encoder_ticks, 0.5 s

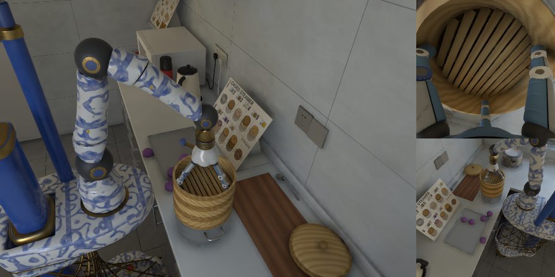R joints -6 6 -23 124 3 50 -23, 391 -94 244, 2 0 -100, 100 6 2, 142, tips 0 -94 138, 79 45 144, -79 44 144. Torso joints 581. Base. Camera 121 -741 968, 31 72 -62, 93 -37 3
1982,2114,1787,3459,2085,2615,1789,142,0,-94,138,79,45,144,-79,44,144,581,0,0,2048

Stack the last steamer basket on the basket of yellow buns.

1981,2119,1788,3461,2087,2610,1788,140,0,-84,146,71,41,147,-71,40,147,580,0,0,2048
